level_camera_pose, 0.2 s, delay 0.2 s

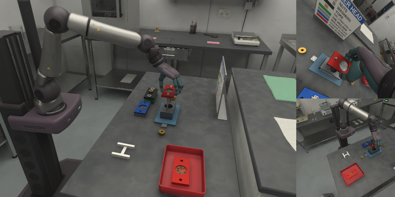R 105 437 859, -1 100 -5, 98 0 -21, 50, tips 14 14 124, 20 79 126, 4 79 125, -13 78 121, -27 87 110. Base. Camera 573, 1 49 87, 100 -1 0
R526609465499600495598500479050t500500500i500500500m500500500r500500500l500500500 B500500500

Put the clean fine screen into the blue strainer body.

R526611464499600495598500479035t502537489i500479496m500488497r501494499l500501499
